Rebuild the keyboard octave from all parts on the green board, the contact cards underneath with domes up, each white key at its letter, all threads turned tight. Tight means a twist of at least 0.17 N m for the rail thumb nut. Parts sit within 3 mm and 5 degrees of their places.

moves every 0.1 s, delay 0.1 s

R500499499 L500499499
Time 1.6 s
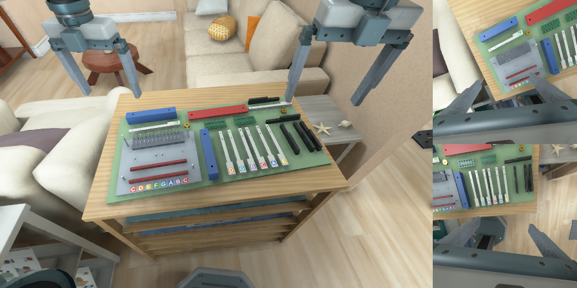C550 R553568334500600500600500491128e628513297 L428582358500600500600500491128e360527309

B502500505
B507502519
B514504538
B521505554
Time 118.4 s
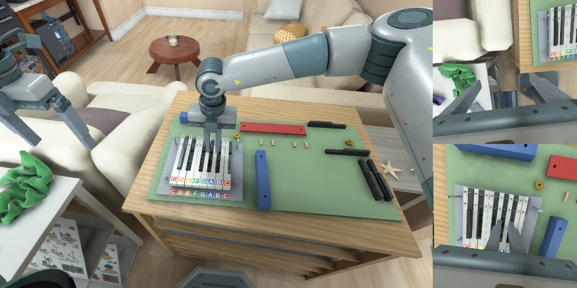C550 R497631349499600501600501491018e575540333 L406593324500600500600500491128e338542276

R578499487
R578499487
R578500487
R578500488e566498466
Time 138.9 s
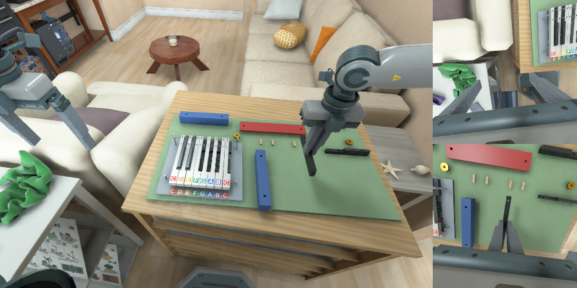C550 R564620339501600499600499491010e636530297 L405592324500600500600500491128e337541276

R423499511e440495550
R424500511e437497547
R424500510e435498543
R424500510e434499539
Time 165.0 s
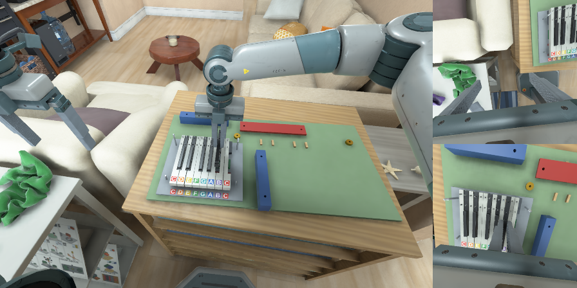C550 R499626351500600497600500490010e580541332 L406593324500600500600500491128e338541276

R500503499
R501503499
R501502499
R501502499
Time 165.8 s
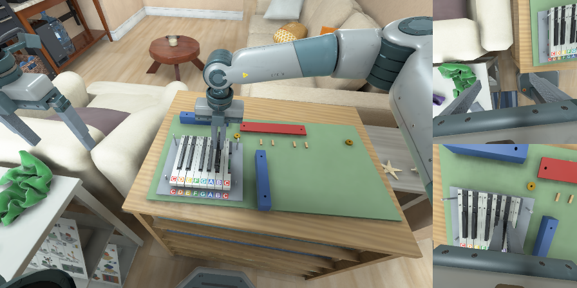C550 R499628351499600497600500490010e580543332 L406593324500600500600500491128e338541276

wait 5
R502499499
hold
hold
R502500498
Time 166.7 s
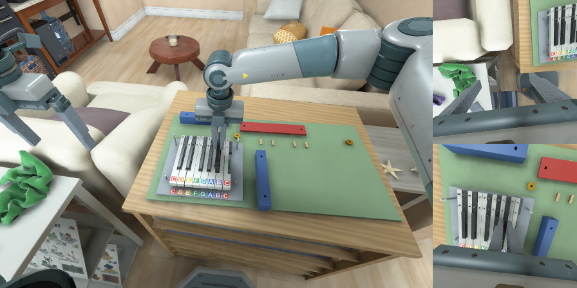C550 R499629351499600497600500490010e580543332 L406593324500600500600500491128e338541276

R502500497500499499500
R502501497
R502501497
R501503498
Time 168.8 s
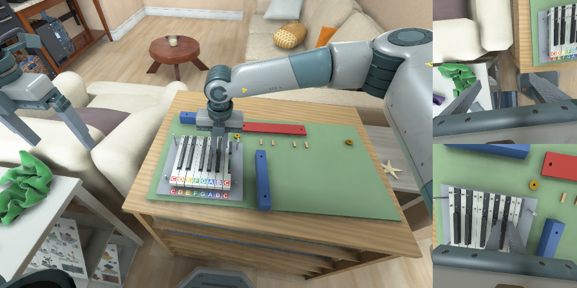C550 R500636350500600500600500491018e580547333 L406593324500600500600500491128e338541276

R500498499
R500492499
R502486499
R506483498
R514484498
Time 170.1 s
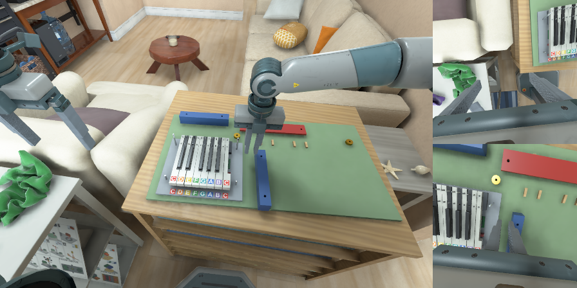C550 R528631348500600500600500492018e604542324 L406592324500600500600500491128e338541276

R522505496
hold
hold
hold
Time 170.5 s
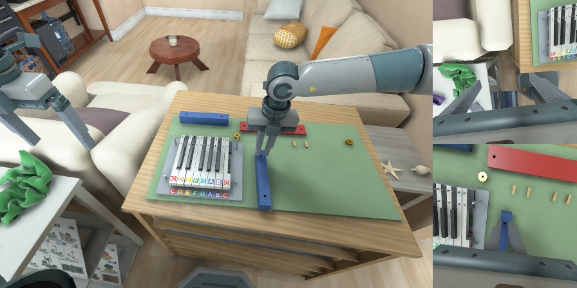C550 R535632347500600500600500492018e612543320 L405592324500600500600500491128e338541276

R502500499
hold
R501499499500500500522
R501499499
hold
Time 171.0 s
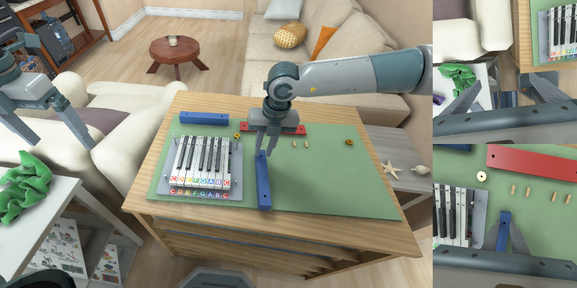C550 R535632347500600500600500492039e613543319 L406592324500600500600500491128e338541276

hold
R501500499
R501503499
R501507498
R501511498
R501514498
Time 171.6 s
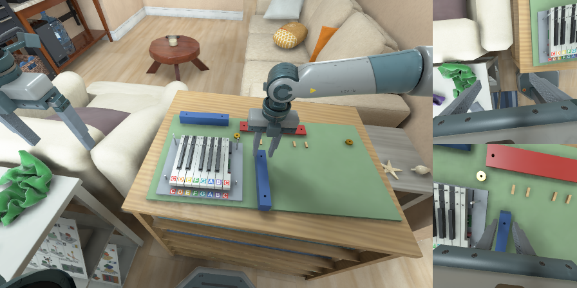C550 R535633347500600500600500492040e613544319 L406592324500600500600500491128e338541276

R501513499
R501510500
R500506500
hold
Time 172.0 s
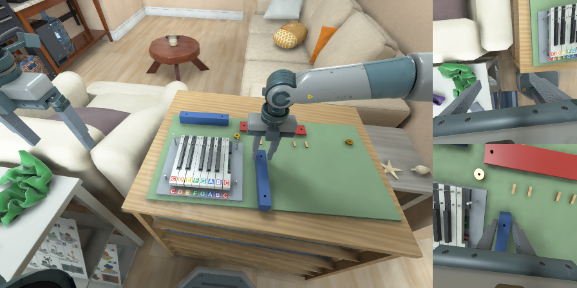C550 R536637347500600500600500492040e613547320 L406592324500600500600500491128e338541276

hold
hold
hold
R501499499500500500460
hold
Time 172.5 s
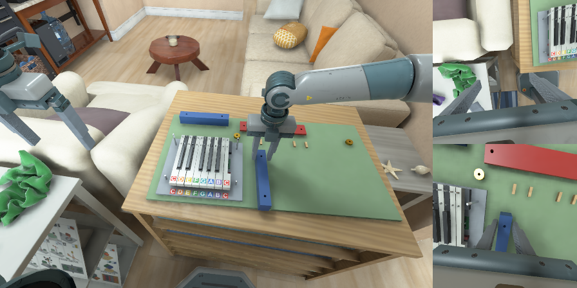C550 R535638347500600500600500492040e612547320 L406592324500600500600500491128e338541276

hold
hold
R501495499
R501486499
R495472500e498481500
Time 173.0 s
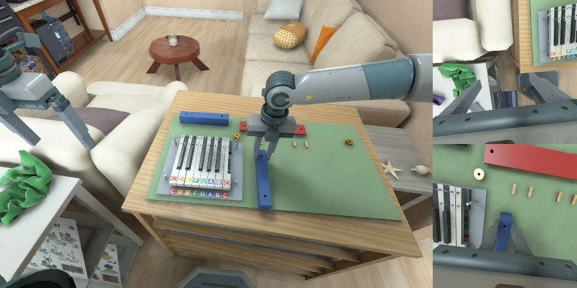C550 R535638347501600500600499492031e612547320 L406592324500600500600500491128e338541276

R486455502e490471503
R471447505
R455448510
R440460513
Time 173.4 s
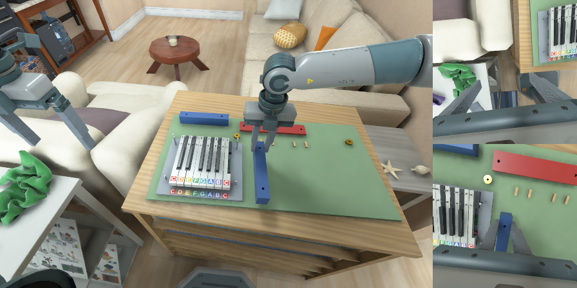C550 R530626348500600500600500492031e610540321 L405592324500600500600500491128e337541276

R431476516
R426488516e431495525
R425495516
R424497517
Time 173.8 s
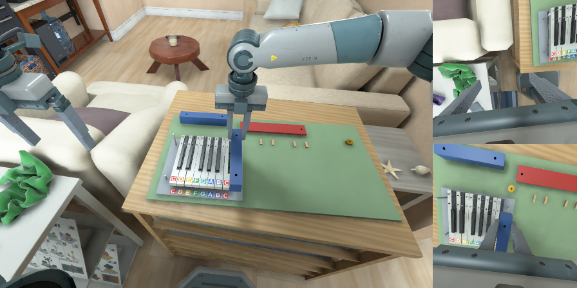C550 R510618353501600499600499492031e592535328 L406593324500600500600500491128e338541276

R424498517501501501500
R424499517
R424499517
R426499517
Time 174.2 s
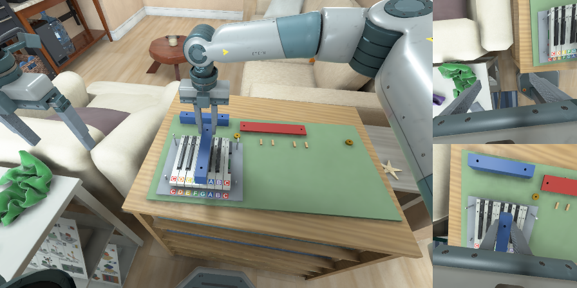C550 R487618359501600499600499492031e570536333 L406593324500600500600500491128e338541276

R429499516
R439500514
R453501510
R470502506
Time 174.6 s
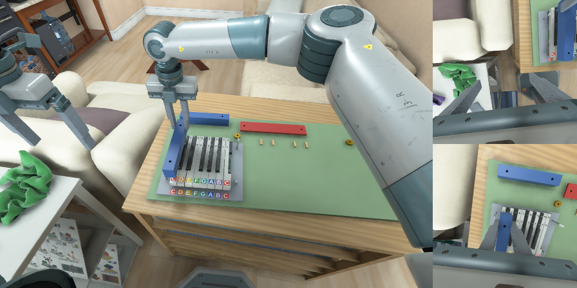C550 R466618364501600499600499491031e547539334 L406593324500600500600500491128e338541276

R485502503
R494502501
R499502500
hold
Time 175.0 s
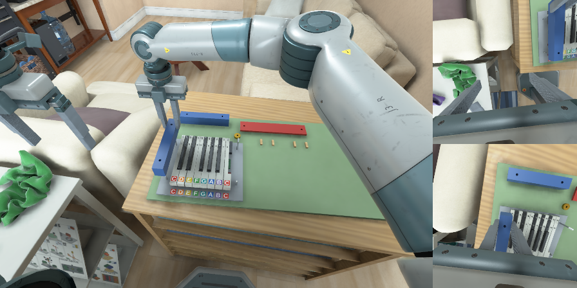C550 R460619365500600500600500491031e539541333 L406592324500600500600500491128e338541276

R501501499
hold
hold
hold
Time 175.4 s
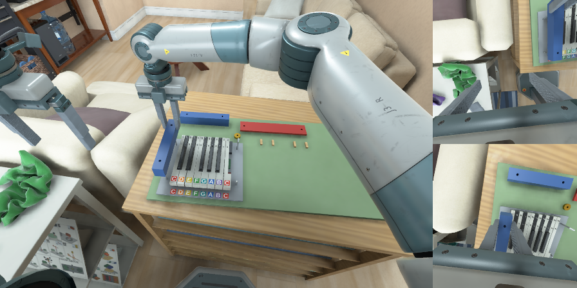C550 R460619365500600500600500492031e539542333 L406593324500600500600500491128e338541276

R501499499
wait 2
R501499499499501501500
R501500500
R501502500
R501505499
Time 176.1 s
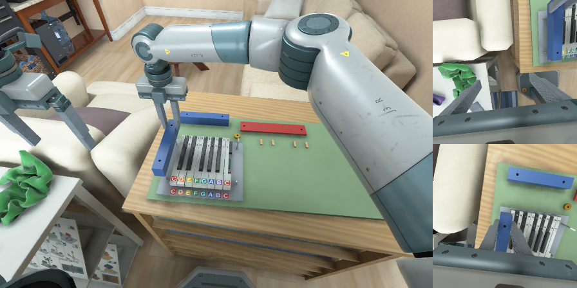C550 R460620365500600500600500491031e539542333 L406593324500600500600500491128e338541276

R501507499
R501508498
hold
R501503499
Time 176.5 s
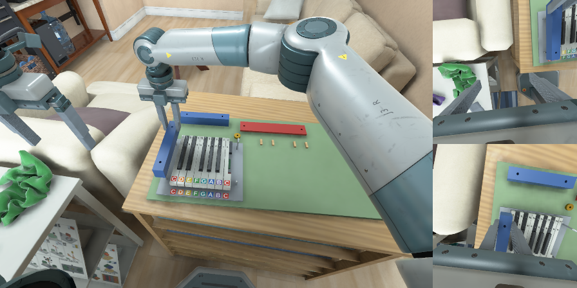C550 R460622365500600499600500491031e539543333 L406593324500600500600500491128e338541276

hold
hold
hold
R500500498501500499500
R500501498502500499500
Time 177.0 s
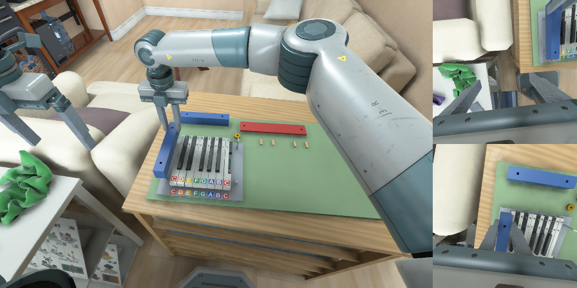C550 R460623366500600499600500491031e539544333 L406593324500600500600500491128e338541276

R500502498e494498499
R500503499
R501504499
R501506499
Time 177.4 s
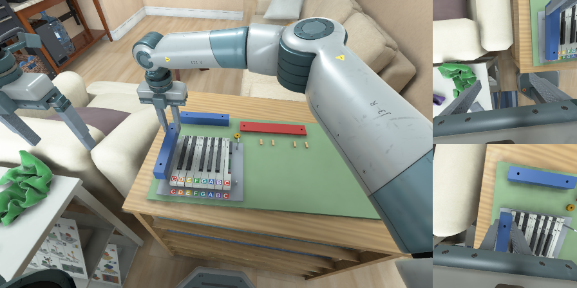C550 R460624365501600501600500491031e538543333 L406593324500600500600500491128e338541276

R501509499
R501511499
R501512499
R501512499
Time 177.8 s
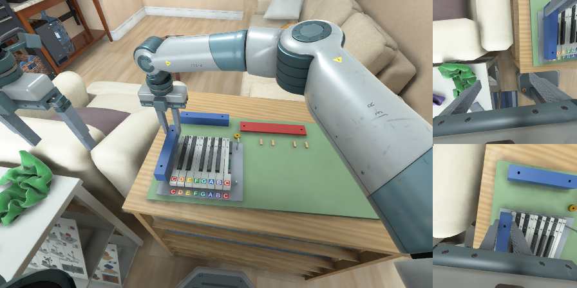C550 R460627365501600501600499491031e538545333 L406593324500600500600500491128e338541276

R501511499
R501510499
R501509499
R501510499
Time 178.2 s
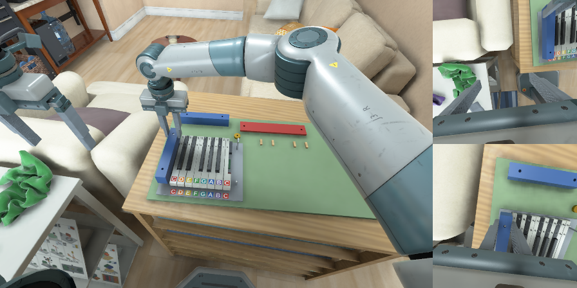C550 R460631365501600501600499491031e538547333 L406593324500600500600500491128e338541276

R501510499
R501509499
R501508499
R500507499
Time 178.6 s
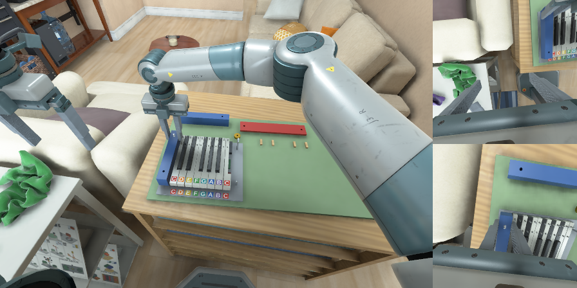C550 R460634365501600501600499491031e537549333 L406593324500600500600500491128e338541276

R500505499
R500503499501500500500
hold
hold
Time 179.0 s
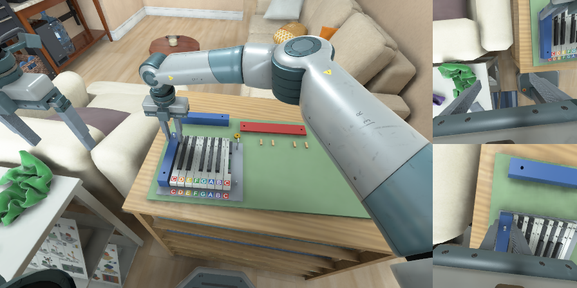C550 R460636365501600501600499491031e537551333 L406593324500600500600500491128e338541276

hold
R501500499501500500510
R501500499501500500509
hold
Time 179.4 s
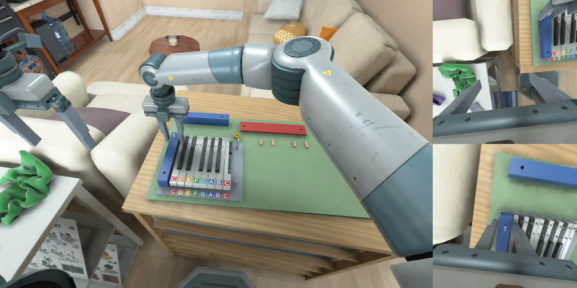C550 R460636365501600500600499491040e537551333 L406593324500600500600500491128e338541276

hold
R501497499
R501491499
R501483499
R503473500501502500500
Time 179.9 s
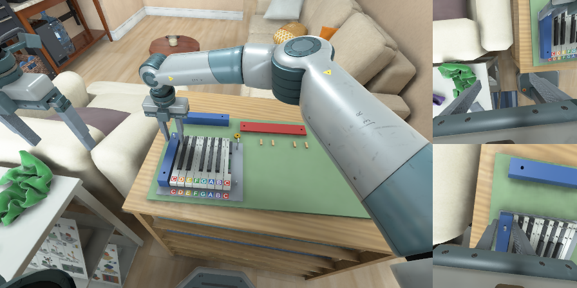C550 R460636365501600501600499491040e537551333 L406593324500600500600500491128e338541276

R506466503501506500500
R516470509500516500500
R527479517500526500500
R539489526499540501500
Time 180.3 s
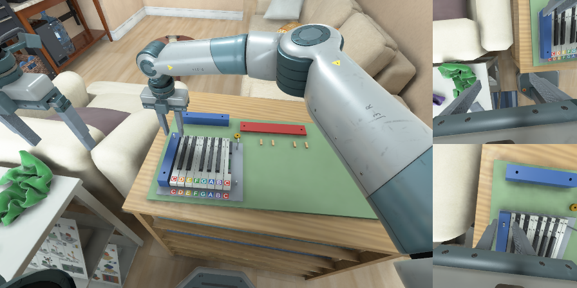C550 R461628366501600502599499486040e539545333 L406593324500600500600500491128e338541276

R549495533499550501500
R556498538500558501500
R560499540500561500500
R561500540500562500500
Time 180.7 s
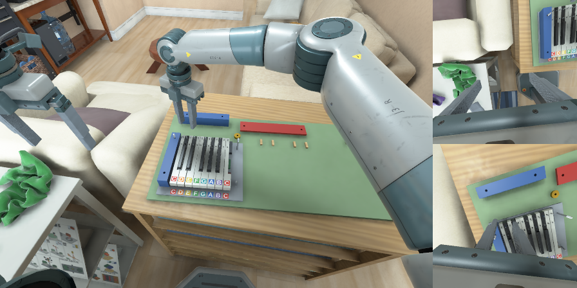C550 R474625375501600500582500443040e548544334 L406593324500600500600500491128e338541276

R561503540500562500500e527503501
R557511538500558501500e523507501
R552518535500553501500
R540520527500541500500
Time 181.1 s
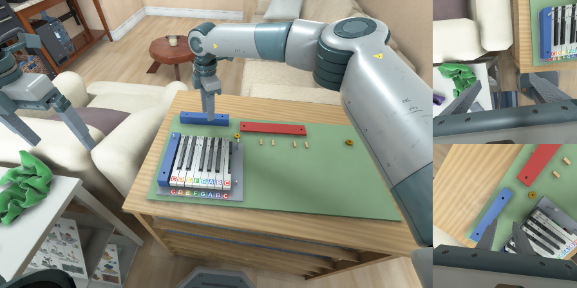C550 R492626388501600500531500405040e557544335 L406593324500600500600500491128e338541276

R529517519501530500500
R517511510501517500500
hold
hold
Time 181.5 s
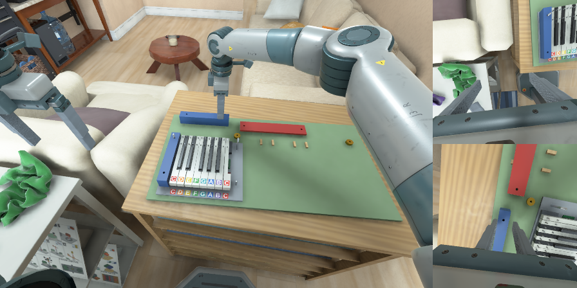C550 R502632395500600499493499400040e561547335 L406592324500600500600500491128e338541275

hold
hold
hold
R502503499
R502506499
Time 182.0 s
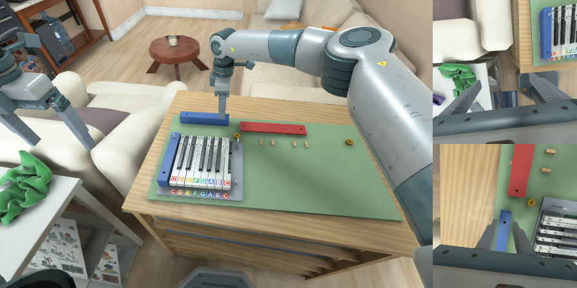C550 R503632396500600500491500400040e561548335 L406592324500600500600500491128e338541276

R502511500
R502514499
R501514499
R501511499
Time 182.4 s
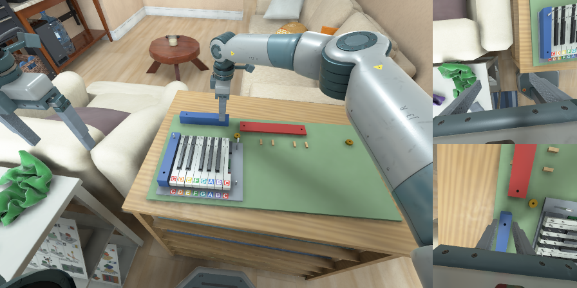C550 R504636396500600500491500400040e561549335 L406592324500600500600500491128e338541276

hold
hold
hold
hold
R501499498500500500460
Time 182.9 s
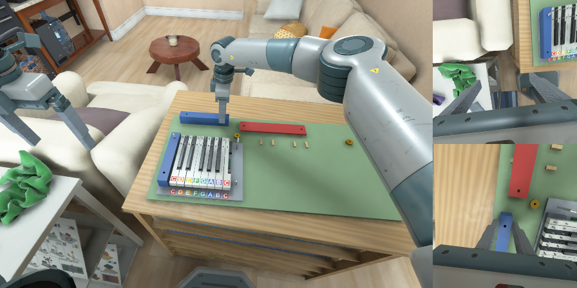C550 R504638396500600500491500400040e561551335 L406592324500600500600500491128e338541276

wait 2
R501499499
R501498499
R501491499
R501481498500499500500
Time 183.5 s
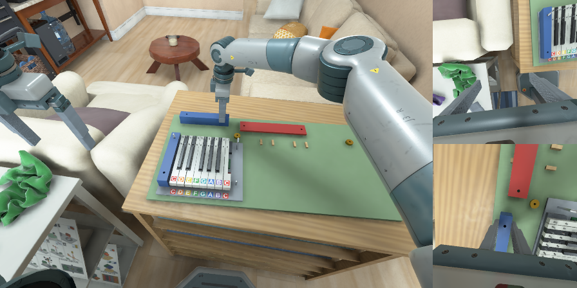C550 R504638396500600500491500400031e561551335 L406592324500600500600500491128e338541276

R503464493500492500500
R505451485500483500500
R510447472500468500500
R514451461500454500500
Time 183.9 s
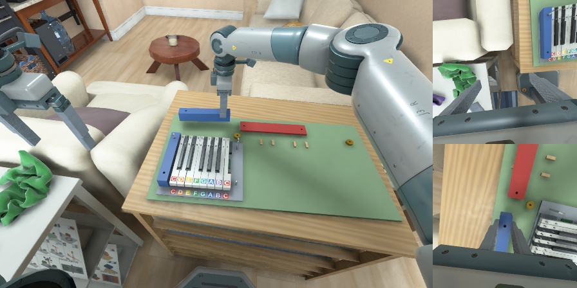C550 R505628394501600500501500400031e563546335 L406592324500600500600500491128e338541275

R518466451500442500500
R520480445499434500500e547484490
R521490442499429500500e547490489
R521496442498428500500
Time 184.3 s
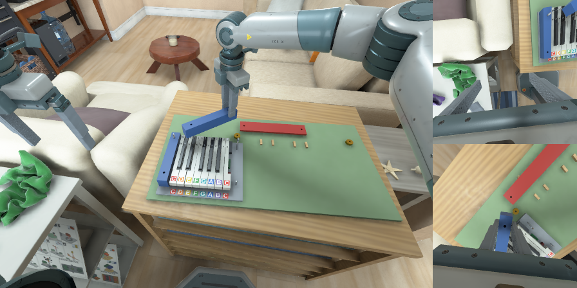C550 R509618380501600501556501417031e576537332 L406592324500600500600500491128e338541276

R520498446498434500500
R517499452498442500500
R513502464499457500500
R509504475499471500500
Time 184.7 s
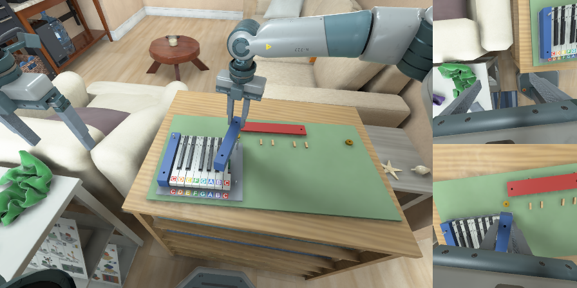C550 R515618365500600501596500471031e589536329 L406592324500600500600500491128e338541276

R505504486499484500500
R503503493499492500500
hold
R501501498
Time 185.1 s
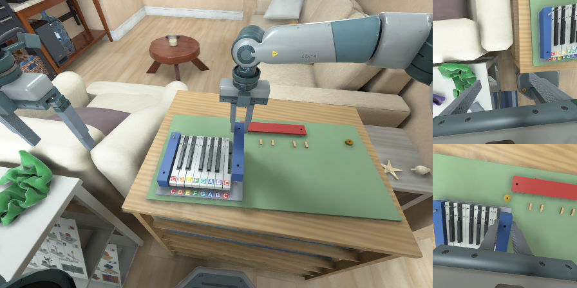C550 R516619360500600500600500490031e593537328 L406593324500600500600500491128e338541276

hold
hold
hold
R501500498
R501501498
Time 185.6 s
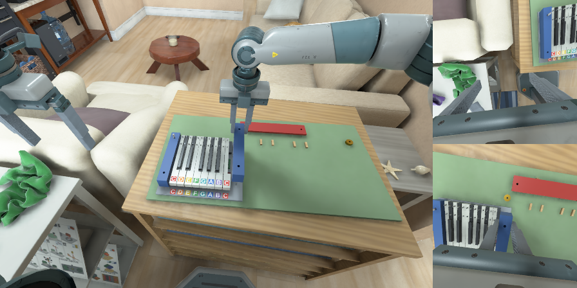C550 R516619360500600500600500491031e593537328 L406593324500600500600500491128e338541276

R501503498
R501505498499500501500
R501508499
R501509499
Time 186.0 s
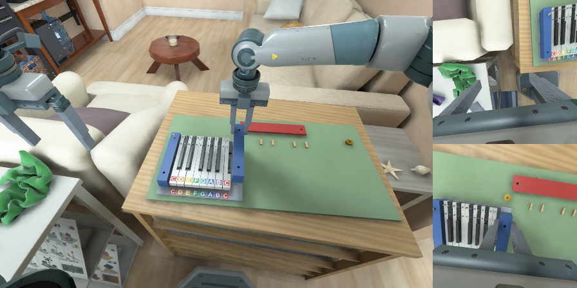C550 R516621360500600500600500491031e593538328 L406593324500600500600500491128e338541276

R501507499500500500500
hold
hold
hold
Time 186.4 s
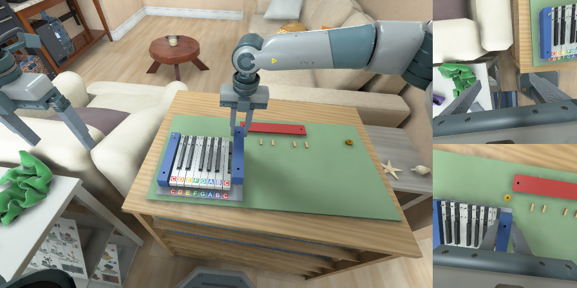C550 R516623360500600500600500491031e593540328 L406593324500600500600500491128e338541276

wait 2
R501500499
R501501499
R501502499
R501504499
